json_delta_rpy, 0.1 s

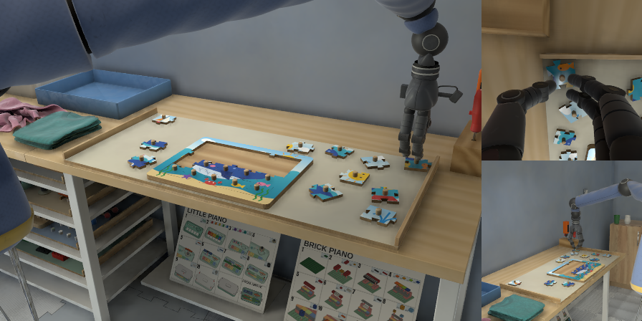R 978 -470 58, -1 1 -100, -99 -14 0, 18, tips 0 -21 177, 15 20 178, -15 19 178. Camera -133 -891 570, 67 60 -43, 65 -76 -4

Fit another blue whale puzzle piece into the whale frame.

{"arm": {"position": {"x": -0.7, "y": -0.2, "z": 0.1}}}
